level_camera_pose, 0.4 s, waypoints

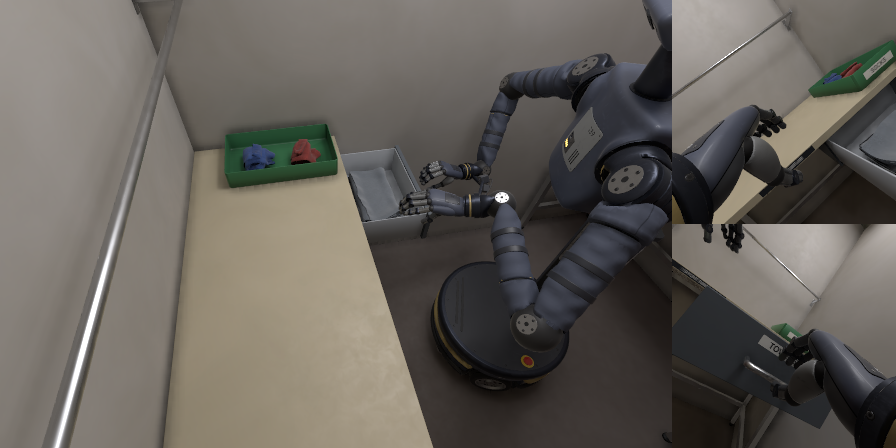R 346 913 967, -80 57 -16, -56 -82 -11, 36, tips 15 21 124, 21 72 125, 4 72 125, -13 72 122, -28 75 109. L 223 733 665, -61 79 12, 77 62 -15, 73, tips 15 -2 124, 21 -91 125, 5 -91 125, -13 -91 122, -28 -92 108. Base. Camera 1636, 0 76 65, 100 0 0
R586728492420557484444418489036t500500500i500500500m500500500r500500500l500500500 L556683416439579512577562485073t500500500i500500500m500500500r500500500l500500500 B500500500

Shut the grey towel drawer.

R580733490420557484444418489036 Ll500500501
